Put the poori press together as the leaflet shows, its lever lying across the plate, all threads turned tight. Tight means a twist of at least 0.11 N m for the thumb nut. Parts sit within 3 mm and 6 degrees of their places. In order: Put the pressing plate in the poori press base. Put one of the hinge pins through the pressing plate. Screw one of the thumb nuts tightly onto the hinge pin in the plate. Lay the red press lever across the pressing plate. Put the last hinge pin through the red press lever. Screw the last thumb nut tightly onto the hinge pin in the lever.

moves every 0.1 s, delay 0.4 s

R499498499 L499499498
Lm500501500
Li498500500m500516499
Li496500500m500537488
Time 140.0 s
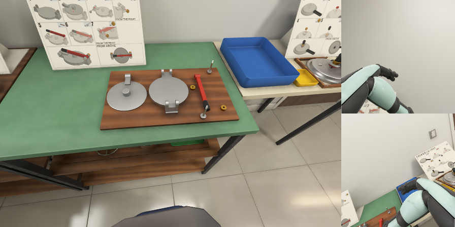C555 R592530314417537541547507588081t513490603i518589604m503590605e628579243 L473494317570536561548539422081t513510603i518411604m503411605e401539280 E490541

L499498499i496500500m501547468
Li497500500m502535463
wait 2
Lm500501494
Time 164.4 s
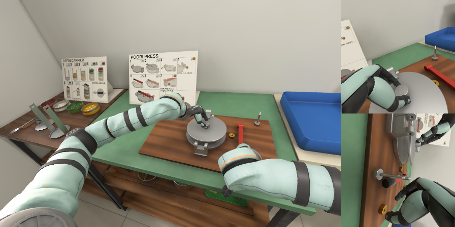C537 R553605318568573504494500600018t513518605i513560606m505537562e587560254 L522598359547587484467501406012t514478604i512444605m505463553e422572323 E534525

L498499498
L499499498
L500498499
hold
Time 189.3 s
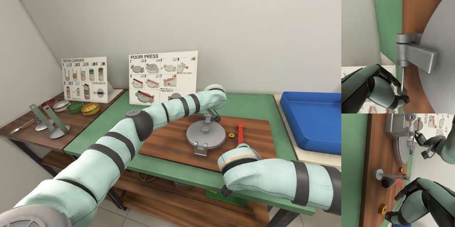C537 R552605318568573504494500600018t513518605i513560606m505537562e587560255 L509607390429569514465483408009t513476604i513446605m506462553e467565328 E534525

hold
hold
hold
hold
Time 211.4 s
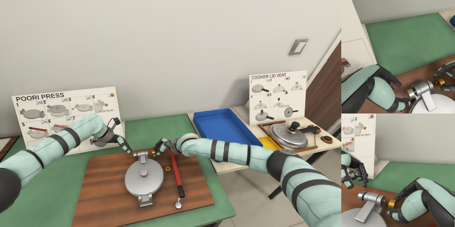C539 R485640353430568477483515597007t513525604i513552605m506538553e583589306 L458636352568561459515434427018t513482605i513440605m506464562e411578282 E487533

hold
Lt500498500i500503500
Lt500495500i500505500
L500498499i500505500
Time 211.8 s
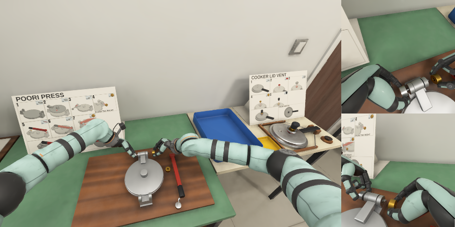C539 R485640353430568477483515597007t513525604i513552605m506538553e583589306 L462640350568561459515434427015t513479604i513441605m506464562e412581281 E487533

Lt500496500i500505500
Lt500498499i500503499
Lt501492498i501509498m500500499
Lt501486496i502514495m500500497
Lt501484495i502516494
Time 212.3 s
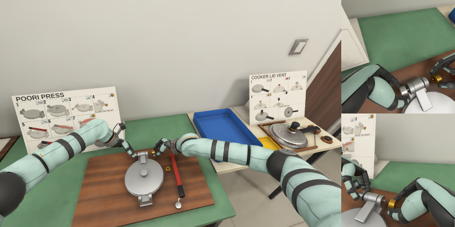C539 R485640353430568477483515597007t513525604i513552605m506538553e583589306 L462640350568561459515434427010t513477605i513445606m506464562e412581281 E487533

Lt502484495i503516494m500500497
Lm500500497
L501498499
L503498499t501484495m500500497
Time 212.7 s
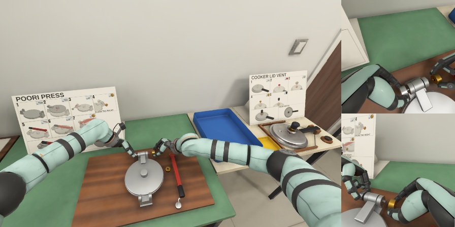C539 R485640353430568477483515597007t513525604i513552605m506538553e583589306 L462640350568561459515434427008t513476604i513447605m506463560e412581281 E487533

L505498499
L504498499
L502498499m500500498
hold
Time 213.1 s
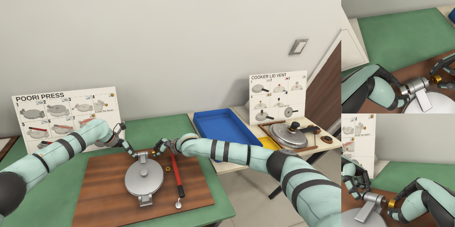C539 R485640353430568477483515597007t513525604i513552605m506538553e583589306 L462640350568561459515434427008t513475604i514447605m506463557e412581281 E487533

hold
R498500500500501501500 Lm500499499
R496500501
R495499500
R496499499
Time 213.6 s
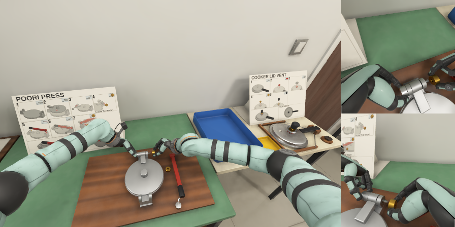C539 R485640353430568477483515597007t513525604i513552605m506538553e583589306 L463640350568561459515434427008t513475604i514447605m506463554e413581282 E487533

R497498498
R498498498
R497498498
R497498498
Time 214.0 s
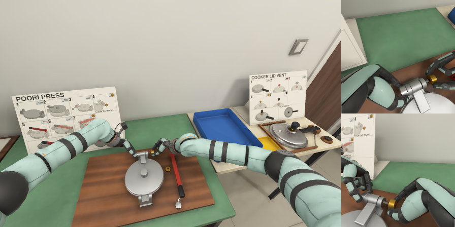C539 R483640353430567478483515597007t513525604i513552605m506538553e582590306 L463640350568561459515434427008t513475604i514447605m506462553e413581282 E487533

R498498498
hold
hold
hold
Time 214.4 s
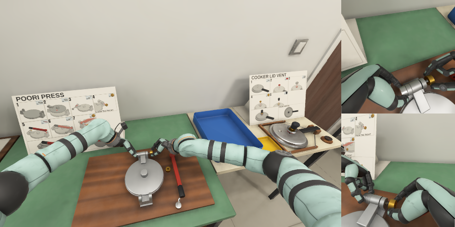C539 R482640353430567478483515598007t513525604i513552605m506538553e581591306 L463640350568561459515434427008t513475604i514447605m506462553e413581282 E487533

hold
hold
R499499499 Lt503484495i502515495m500500499
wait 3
R500498498
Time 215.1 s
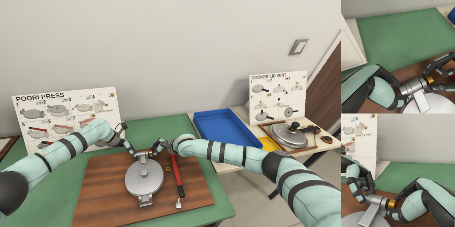C539 R482640353430567478483515598007t513525604i513552605m506538553e580591306 L463640350568561459515434427008t513475604i514447605m506462553e413581282 E487533

R499498498
hold
R498498499499500500500 L501498498502500500500
R498499499492500499500 L501498498509500501500
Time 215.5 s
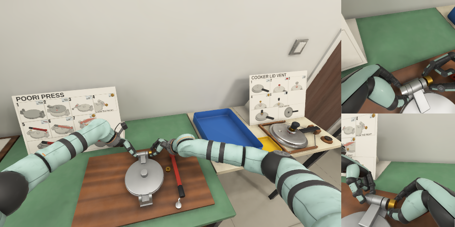C539 R481640353430567478483515598007t513525604i513552605m506538553e580591306 L463640350568561459515434427008t513475604i514447605m506462552e413581282 E487533

R499499500483500497500 L500497497518500504500
R499500502475500494500 L500497496528500506500
R499500503469500493500 L501498495534500506500
R499500502466500493500 L501498494536501506500
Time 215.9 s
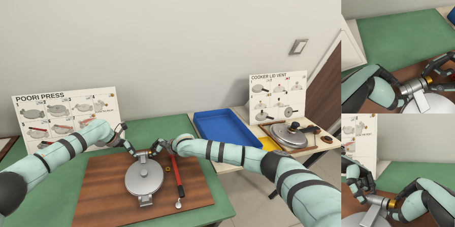C539 R481640353430567476483517597007t512525604i513552605m506538553e579591306 L463640350568562461515436425008t513475604i514447605m506462552e412581281 E487533

R498500502467499493500 L502498494535501506500
R498499501472499494500 L502498494530500505500
R499499500479500496500t504517495i502486495 L502499495524500504500
R500498499488500498500 L502499497514500502500
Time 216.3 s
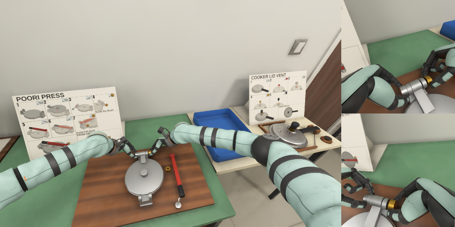C539 R481641354435558451487555583008t513524604i514551605m506538553e572581313 L463640350561579492519475405008t514475604i514447605m506462552e400582274 E487533

R500498498
hold
hold
R499498498t504513496i501489496 Lt500488497i501512496
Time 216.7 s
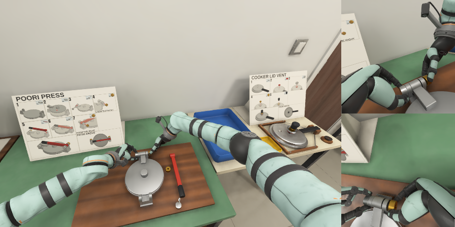C539 R481641354438540432491582556008t511524604i514551605m506538553e557581315 L464640349555580524518516403008t514475604i514446605m506462552e397596260 E487533

R498497498502499501500t501504499i500496499 L501499500499499499500t500496499i500504499
R498496498510498503500t500499500i500501500 L501499501490499498500t500501500i501500500
R499496497521498505500t500499500i501501500 L501499502479500496500t501501500i501499500
R501496497531500507500t500498500i501501500 L500500504468500494500t501502500i501498500
